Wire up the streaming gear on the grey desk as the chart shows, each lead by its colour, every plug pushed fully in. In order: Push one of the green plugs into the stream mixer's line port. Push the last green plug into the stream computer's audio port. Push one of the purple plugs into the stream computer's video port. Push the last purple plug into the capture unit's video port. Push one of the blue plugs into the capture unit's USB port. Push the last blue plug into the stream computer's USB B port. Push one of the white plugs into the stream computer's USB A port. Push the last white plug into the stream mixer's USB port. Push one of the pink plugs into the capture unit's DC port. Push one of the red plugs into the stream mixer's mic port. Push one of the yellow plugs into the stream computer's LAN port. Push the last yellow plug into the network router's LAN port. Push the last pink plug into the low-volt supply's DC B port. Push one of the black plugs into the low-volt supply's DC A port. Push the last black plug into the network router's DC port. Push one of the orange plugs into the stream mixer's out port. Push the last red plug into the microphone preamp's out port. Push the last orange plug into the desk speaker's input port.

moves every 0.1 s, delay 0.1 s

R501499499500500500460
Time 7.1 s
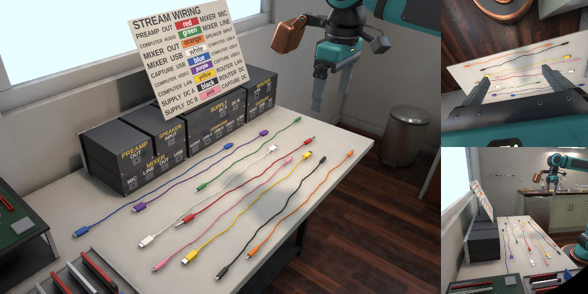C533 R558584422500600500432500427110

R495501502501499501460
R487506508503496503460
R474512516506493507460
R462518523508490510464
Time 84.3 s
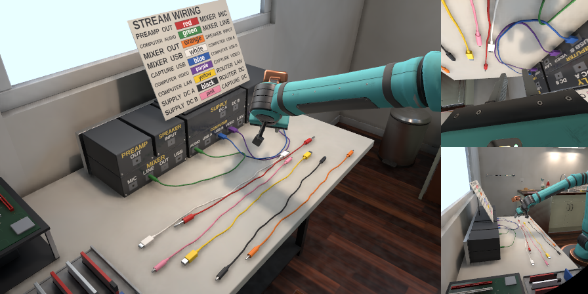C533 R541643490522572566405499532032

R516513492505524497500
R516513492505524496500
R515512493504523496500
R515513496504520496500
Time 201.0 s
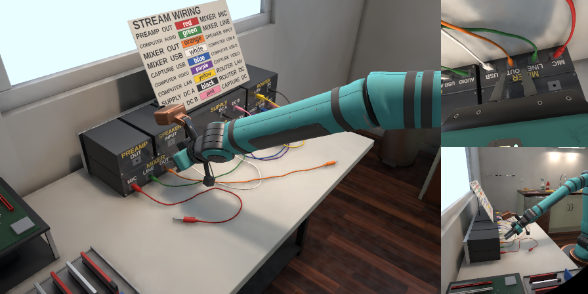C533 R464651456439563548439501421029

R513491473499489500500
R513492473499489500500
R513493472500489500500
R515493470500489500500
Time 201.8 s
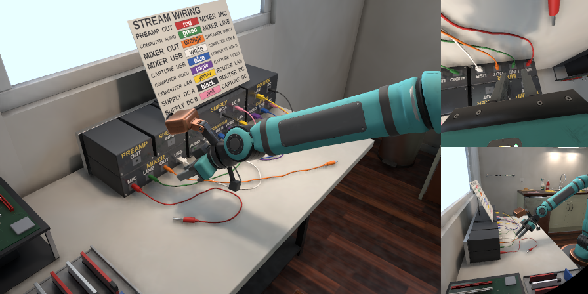C533 R474647436429564530462501408029

R524504448500479500500
R520507451500481500500
R513509460500484500500
R504509474499489500500
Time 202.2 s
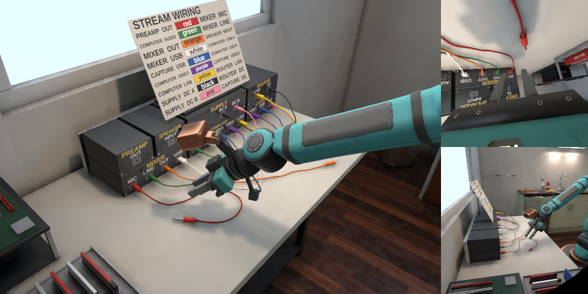C533 R482649420424564514483501402029

R497509486
R495506494499497500500
R496503497
hold
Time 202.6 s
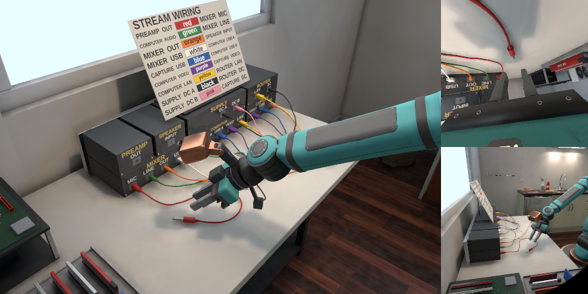C533 R481652415424564508490500400029

hold
R500499500
hold
hold
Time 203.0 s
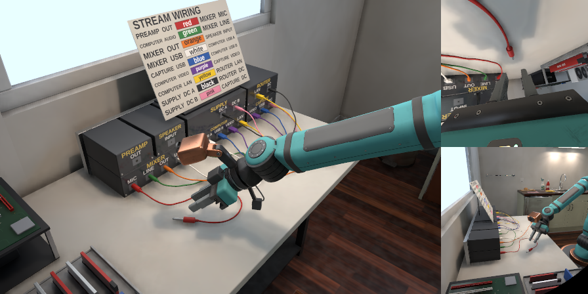C533 R480652415424564507491500400029

hold
R498510500
R494521501500501500500
R493531501
R494532501
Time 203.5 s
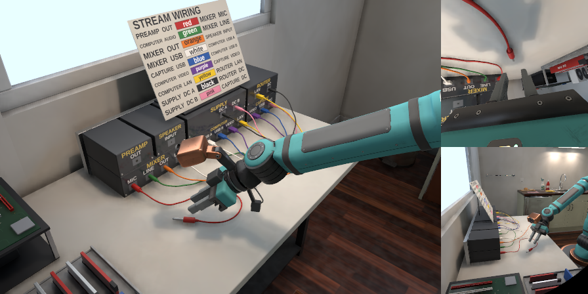C533 R479657415424564507490500400029

R497526501500501500500
R499519501
R500511500
R501506499
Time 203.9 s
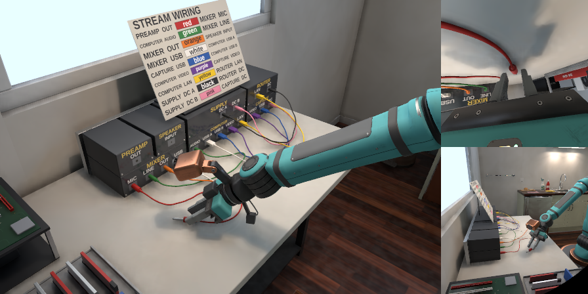C533 R478666416424564508489500401029

hold
hold
hold
R501499500500500500471
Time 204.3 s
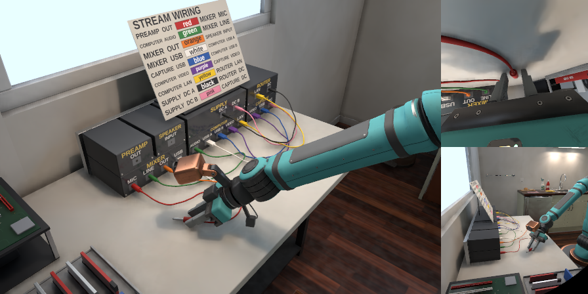C533 R478667415424564508489500401029

hold
hold
hold
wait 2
R501487500
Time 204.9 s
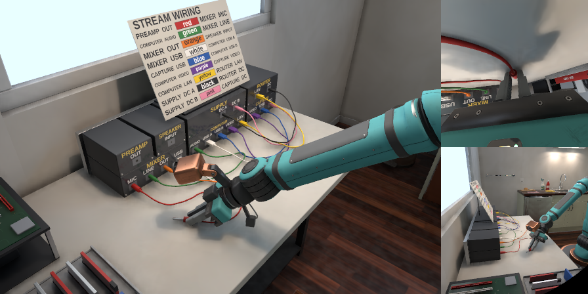C533 R478667415424564508489500401014

R500474500501501500500
R499458502501503500500
R496449504501505500500
R492449508500508500500
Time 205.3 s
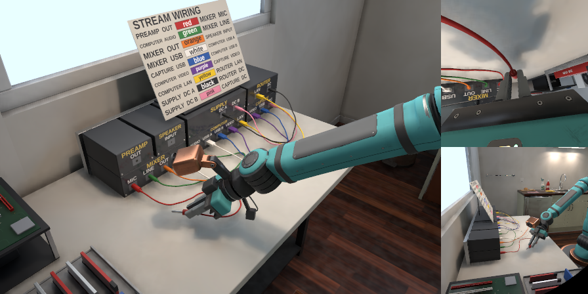C533 R477656416424565511486500401014

R488456511500510501500
R486465513501512501500
R485472514501512500500
R485477515501512500500
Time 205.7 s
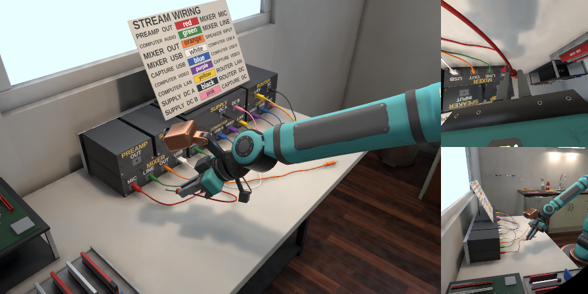C533 R473643420426565520474501403014

R485482514501512500500
R485485514501512501500
R485487514502512501500
R485490514501512500500
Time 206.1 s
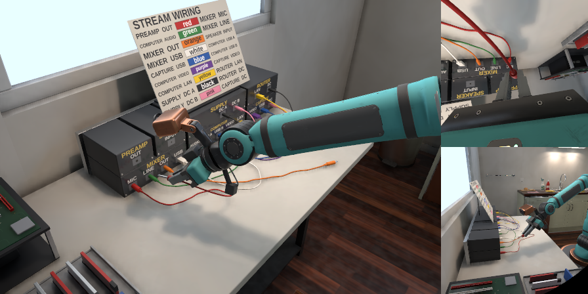C533 R467638425430564531461502408014

R485492515501512500500
R484495516501513500500
R482497518502514500500
R478502521502516500500
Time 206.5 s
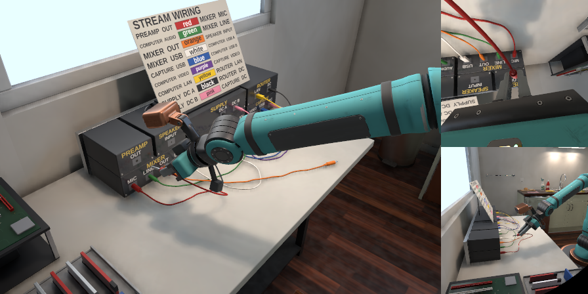C533 R461637430436564541448503414014

R476506523502516500500
R476514523501514500500
R479517521501510501500
R484514516501506501500
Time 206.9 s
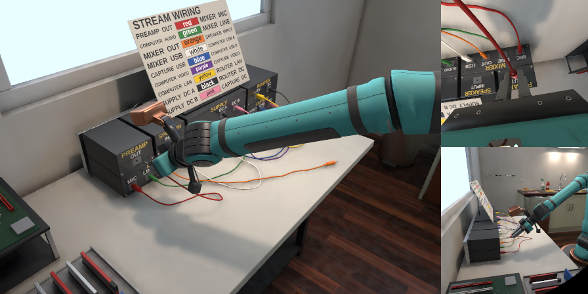C533 R453641438443564552435504424014

R489508512
R494503507
R497500505500501500500
hold
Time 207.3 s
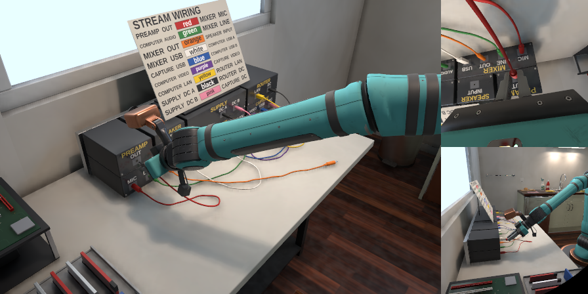C533 R450644441444563554433504426014

R500498501
hold
hold
R500499501
R499498502
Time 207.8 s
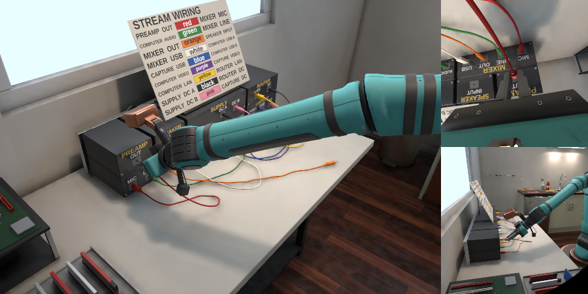C533 R449643441445564554433504426014

R499498502
R498498503
R498499503
R496499505
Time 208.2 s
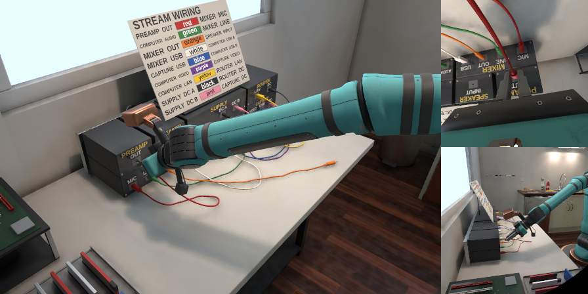C533 R448643442445564554433504426014

R495499506
R493498507
R493498508
R492498508
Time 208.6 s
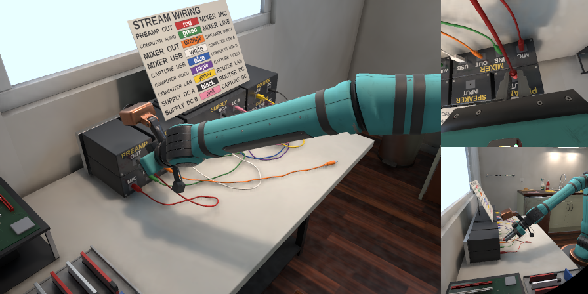C533 R446643444445564554433504426014

R492498509
R491498509
R491498509
R489498510
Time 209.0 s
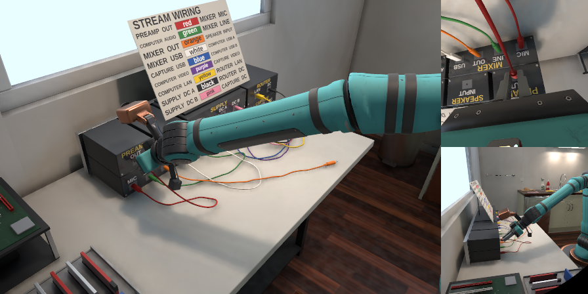C533 R444643446445565553433504426014

R492498508
hold
R499498502
R501498500
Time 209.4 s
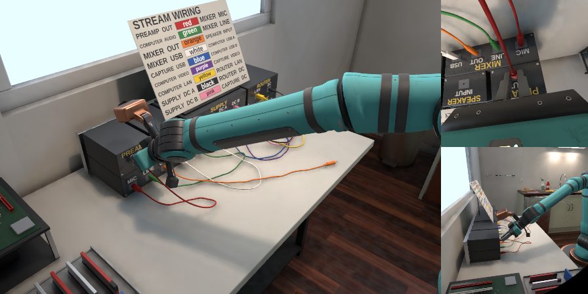C533 R442643447446565553433504426014

hold
R502498500
hold
R501498500
hold
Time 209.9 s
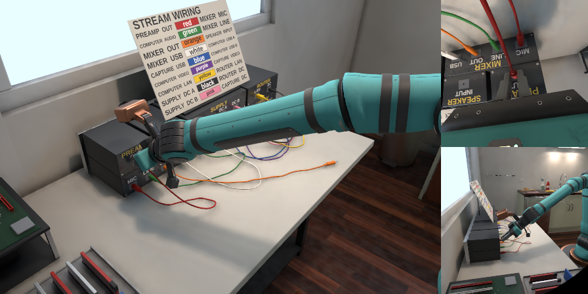C533 R442643447445564554433504426014

hold
R501498500500500500512
hold
hold
hold
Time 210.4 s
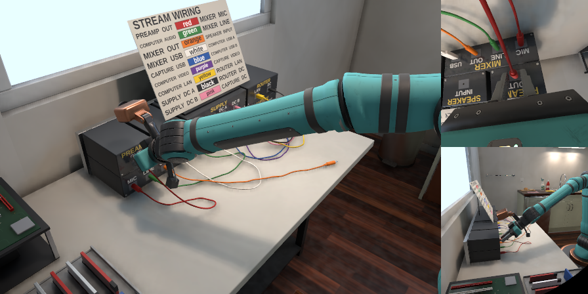C533 R442643447445564554433504426026

R504493498
R508483495
R516475494500503501500
R526475496500507501500
R537483502500512500500
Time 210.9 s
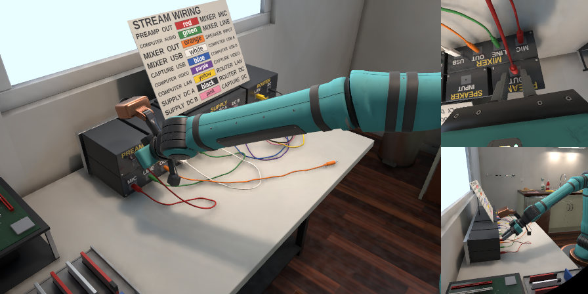C533 R445638446446564554432504427026

R547492507500518500500
R554500512500521500500
R558503513500523500500
R559505514500524500500
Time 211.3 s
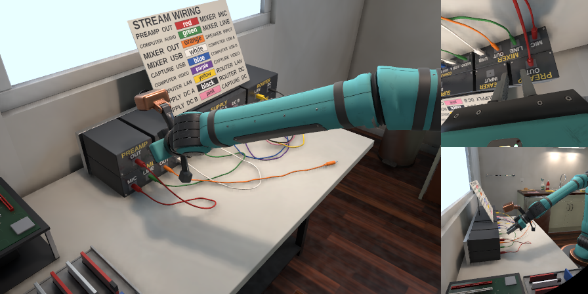C533 R461636448457564564419503442026

R560505514500525500500
R560506513500525500500
R560505513500525500500
R560505513500525500500
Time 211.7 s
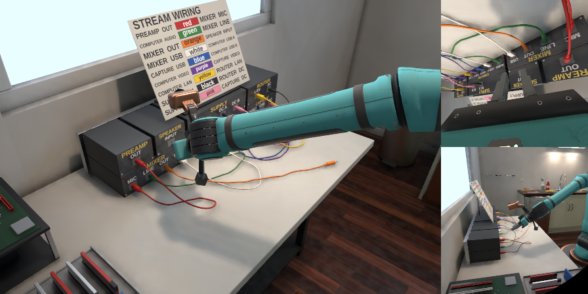C533 R480638453476564573406502467026

R560505514500525500500
R560506514500525500500
R560505513500525500500
R560506513500525499500
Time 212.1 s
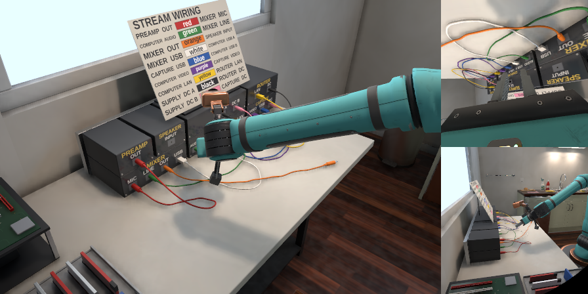C533 R500640458497564577400501495026

R560506512500525499500
R559506512500525500500
R560505512500525500500
R560505512500524500500
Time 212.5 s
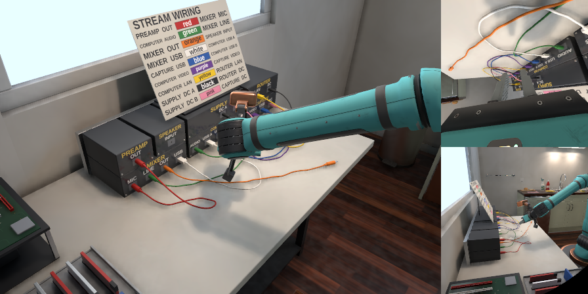C533 R520643462518564575403501523026

R560505512500524500500
R559505512500525500500
R559506512500525499500
R559506512500525499500
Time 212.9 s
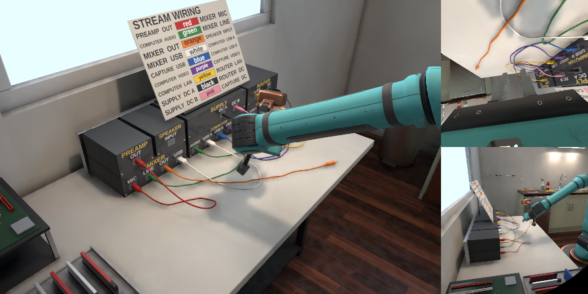C533 R540645466538564567413500549026

R559506512500524499500
R559506512500525500500
R559506511500525500500
R559505511500525500500
